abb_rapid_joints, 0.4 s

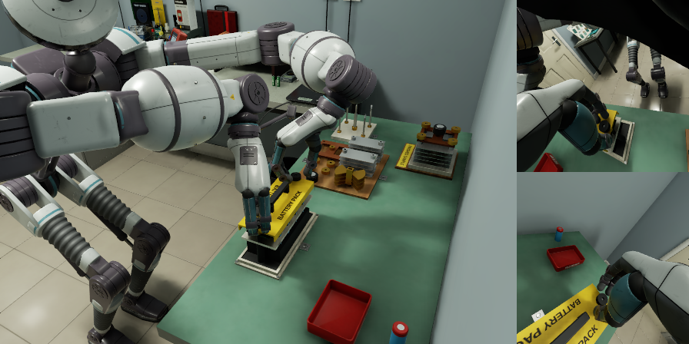R joints 149 31 -108 110 81 -105 138, 725 -110 138, 1 1 -100, 43 -90 -1, 31, tips 22 32 153, 33 84 155, 9 84 154. L joints 132 35 -90 84 131 -91 -88, 732 82 139, 2 -2 -100, 75 66 0, 31, tips 21 -32 153, 34 -83 154, 9 -84 154. Torso joints 266. Base. Camera 1040 -680 674, -40 74 -54, 89 45 -5
T_ROB_R: MoveAbsJ [149.0,30.8,-108.2,109.9,81.4,-105.1,138.3], vmax, fine, tool0;
T_ROB_R: g_MoveTo 31.2;
T_ROB_R: Set_thumb [21.6,32.3,152.8];
T_ROB_R: Set_index [33.3,83.7,154.5];
T_ROB_R: Set_middle [9.1,84.1,154.5];
T_ROB_L: MoveAbsJ [132.3,34.9,-89.9,83.9,130.9,-91.4,-88.0], vmax, fine, tool0;
T_ROB_L: g_MoveTo 31.4;
T_ROB_L: Set_thumb [21.4,-31.8,152.9];
T_ROB_L: Set_index [33.8,-83.5,154.5];
T_ROB_L: Set_middle [9.4,-83.6,154.0];
Set_torso [265.7];
Set_base [0.0,0.0,0.0];

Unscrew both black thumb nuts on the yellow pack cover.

T_ROB_R: MoveAbsJ [153.2,22.1,-117.2,96.6,105.1,-108.4,167.0], vmax, fine, tool0;
T_ROB_R: g_MoveTo 25.4;
T_ROB_R: Set_thumb [21.6,36.2,152.8];
T_ROB_R: Set_index [33.3,79.6,154.5];
T_ROB_R: Set_middle [9.1,79.6,154.5];
T_ROB_L: MoveAbsJ [134.8,26.0,-94.6,77.7,128.9,-110.5,-119.3], vmax, fine, tool0;
T_ROB_L: g_MoveTo 24.5;
T_ROB_L: Set_thumb [21.4,-36.8,152.9];
T_ROB_L: Set_index [33.8,-79.0,154.5];
T_ROB_L: Set_middle [9.3,-79.1,154.0];
Set_base [-0.1,0.1,0.0];
